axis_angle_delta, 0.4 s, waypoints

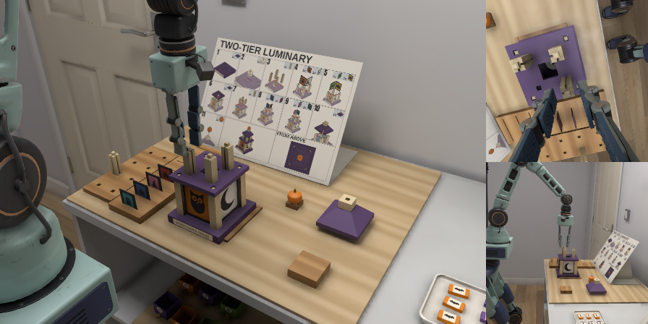R 433 50 1007, 0 0 -100, -100 0 0, 34. Base. Camera -156 -507 1447, 69 50 -53, 57 -82 -3

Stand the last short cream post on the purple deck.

position: 0.5 5.8 1.4; rotation: 0.09 0.86 0.49 0.1
base: 0.0 0.0 0.0
